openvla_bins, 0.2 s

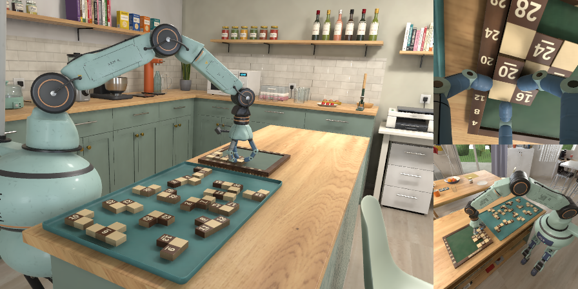R 89 64 1292, -3 97 25, 67 -16 72, 36, tips 0 -27 133, 22 12 133, -22 13 133. Base. Camera 1245, 5 -97 -24

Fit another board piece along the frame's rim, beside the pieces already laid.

127 128 129 128 128 128 38 128 127 129 130 129 129 126 129 129 128 128 128
